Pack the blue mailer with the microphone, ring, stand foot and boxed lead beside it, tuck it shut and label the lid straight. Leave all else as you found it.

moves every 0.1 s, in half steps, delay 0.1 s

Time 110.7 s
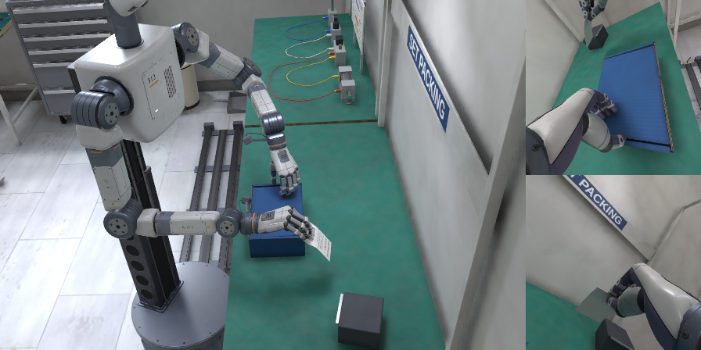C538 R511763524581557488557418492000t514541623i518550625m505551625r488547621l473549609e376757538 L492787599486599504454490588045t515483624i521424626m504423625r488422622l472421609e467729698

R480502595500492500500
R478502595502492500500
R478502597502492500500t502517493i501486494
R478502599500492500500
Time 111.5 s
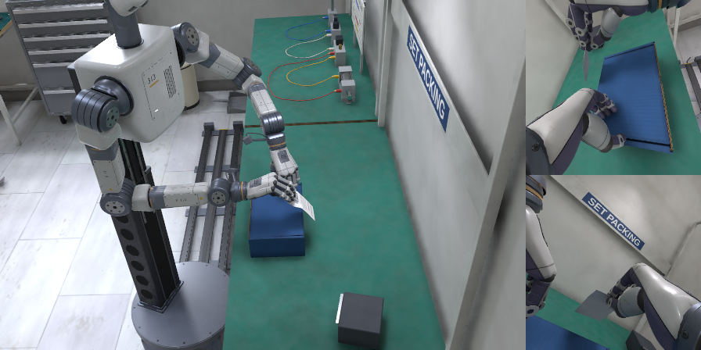C538 R502764565582557498557418498000t514539624i518548625m505551625r488547621l473549609e366756564 L492787599486599504454490588045t515483624i521424626m504423625r488422622l472421609e467729698

R493500536
hold
hold
hold
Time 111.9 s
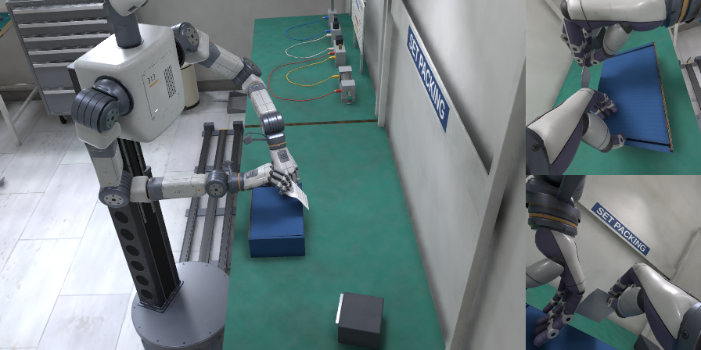C538 R499764575582557500557418500000t514540623i518550625m505551625r488547621l473549609e364755570 L492787599486599504454490588045t515483624i521424626m504423626r488422622l472421609e467729698

R500500500
hold
R488506500
R466518499 Lm500496501
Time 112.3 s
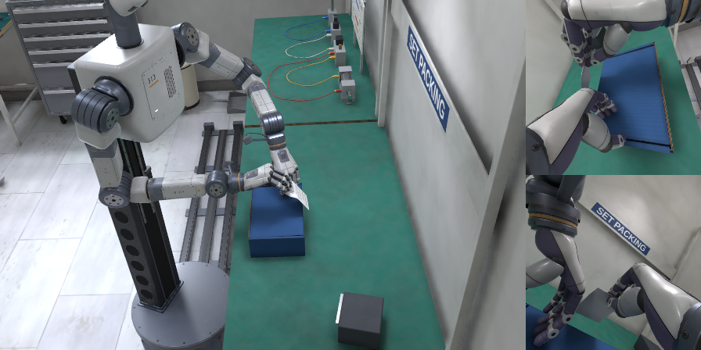C538 R499764575582557500557418500000t514540623i518550625m505551625r488547621l473549609e364755570 L492787599486599504454490588045t515483624i521424626m504423626r488422622l472421609e467729698

R450528498
R448532500 Lm499496500
R454536502
R460538502e466492493
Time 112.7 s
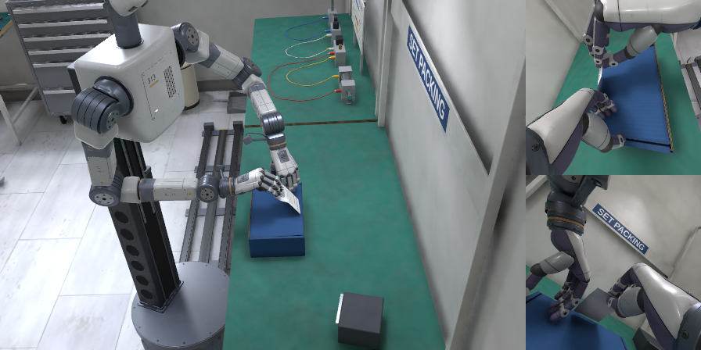C538 R490769575582557500557418500000t514540623i518550625m505551625r488547621l473549609e356753571 L492787599486599504454490588045t515483624i521424626m504423626r488422622l472421609e467729698

R464540499
R470542499 Lm500497501
R476542501e486498489
R482540501
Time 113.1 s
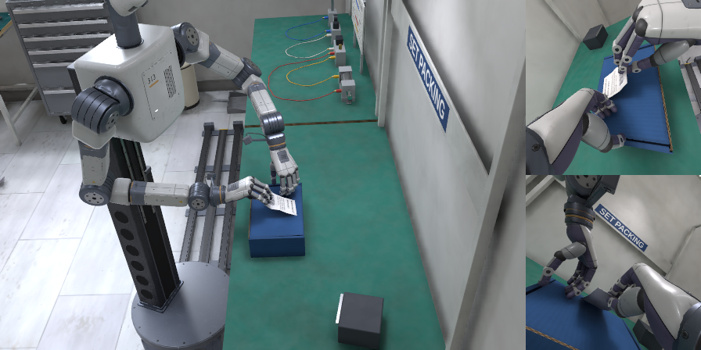C538 R482777575582557500557418500000t514540623i518550625m505551625r488547621l473549609e350751570 L492787599486599504454490588045t515483624i521424626m503423625r488422622l472421609e467729698

R486538501
R488538498e499504484
R492528500e501504484
R496516500e502502492 Lm501497502
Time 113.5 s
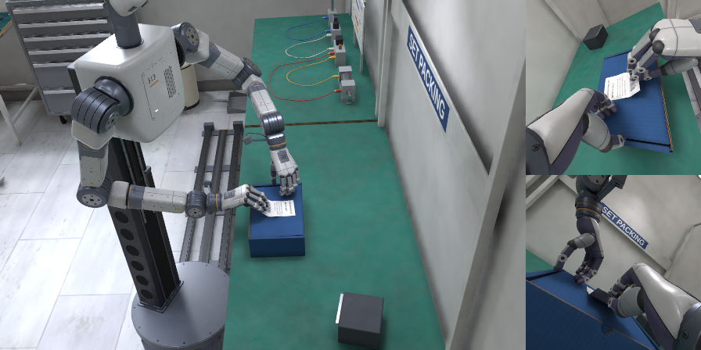C538 R479785575582557500557418500000t514540623i518550625m505551625r488548621l473549609e349752567 L492787599486599504454490588045t515483624i521424626m504423625r488422622l472421609e467729698

Rt502517494m499494498r500496498e502500500
hold
hold
R502502504500502500500t502518493m501497499r501495498
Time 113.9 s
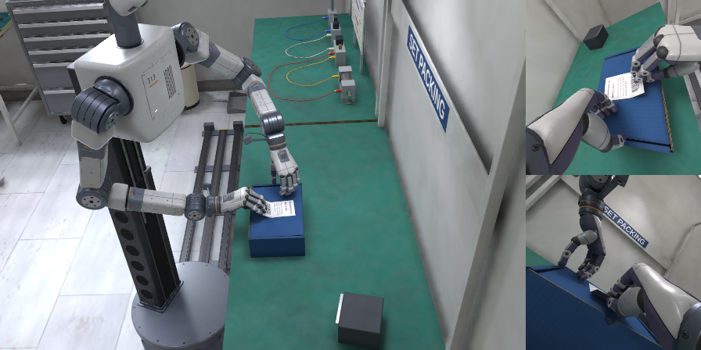C538 R478787575582557500557418500000t514539624i518550625m503551625r487549622l473549609e349752566 L492787599486599504454490588045t515483624i521424626m504423626r488422622l472421609e467729698

R502502506500506500500
R502502510502508500500
R502500512502508500500e503494528 Lm500496501
R502502510500506502500m500496497r501494497e503498518
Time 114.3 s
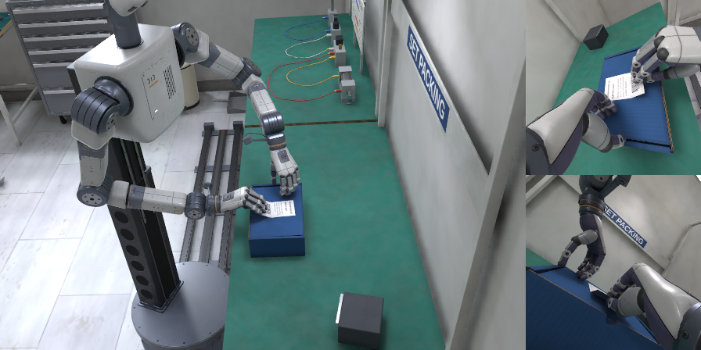C538 R478786576582557496557418498000t513539624i518549625m504551626r487549622l473549609e349751571 L492787599486599504454490588045t515483624i521424626m504424626r488422622l472421609e467729698

Re502500510
Lm500496500
Ri501488495m500496498r502493496
hold
R502502506502500500500
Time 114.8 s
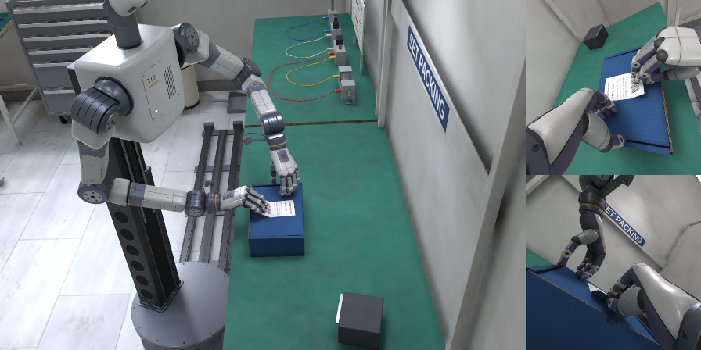C538 R478787576582557495557418497000t513539624i519549625m503551625r487549622l473549609e349751572 L492787599486599504454490588045t515483624i521424626m504423625r488422622l472421609e467729698

Re501504480
Re503508464
R502500504e502510458
Re504508460
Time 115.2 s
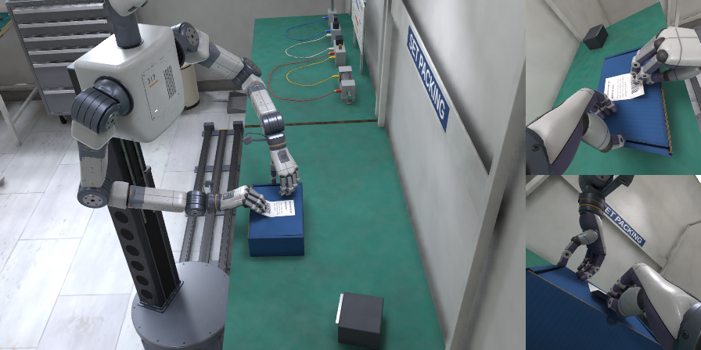C538 R478787576582557495557418497000t513539624i519549625m503551625r487549622l473549609e349752568 L492787599486599504454490588045t515483624i521424626m504422625r488422622l472421609e467729698

Re506508458 Lm499498502
R502502504t503518493i501489496m501497499e510508456
Re512508451
Re514508447
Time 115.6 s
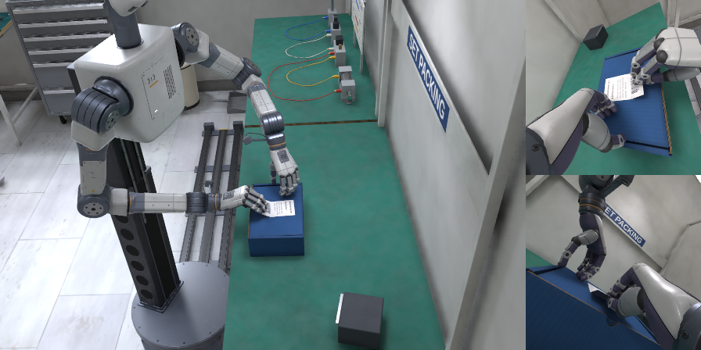C538 R478786576582557495557418497000t513539624i520549625m504551625r487549622l473549609e350753559 L492787599486599504454490588045t515483624i521424626m503423626r488422622l472421609e467729698

Rt503518493i500491496m500496498r502492496e518506445 Lm500498501
Re524504441
R504500506e529502437 Lm501498501
Rt503519492i500493497m500498499e535502434 Lm501498500
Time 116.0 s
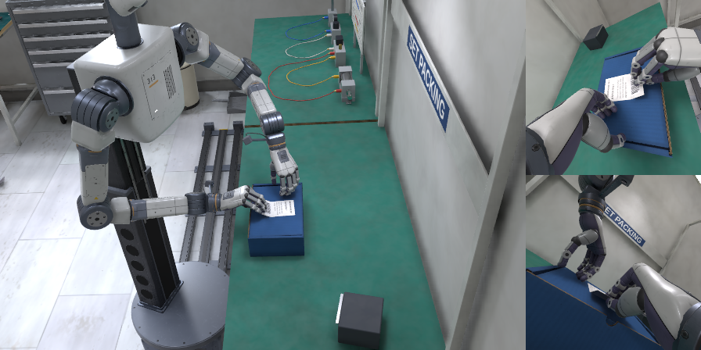C538 R478786576582557495557418496000t513539624i521548625m503550625r487548622l473549609e353754547 L492787599486599504454490588045t515483624i521424626m503423626r488422622l472421609e467729698

Re539500434
Ri499495498e545496434
R504496504500498500500e542494442
R508480500500494500500e520494461
